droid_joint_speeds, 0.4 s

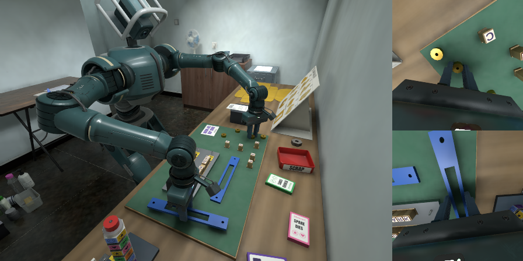R joints 98 60 -114 80 -83 74 12, 502 -417 43, 0 0 -100, 12 -99 0, 33. L joints 93 9 -115 53 -73 72 -2, 591 87 30, 1 0 -100, -68 -73 -1, 24. Torso joints 339. Base. Camera 686 -713 511, -38 77 -51, 90 43 -2

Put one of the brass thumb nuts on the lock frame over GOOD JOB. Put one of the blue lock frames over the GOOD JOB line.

[0.25, 0.03, -0.01, 0.88, -0.08, 0.14, -0.91, 1.00, 0.00, 0.00, 0.00, 0.00, 0.00, 0.00, 0.00, 1.00, -0.001, 0.000, 0.000, 0.000]
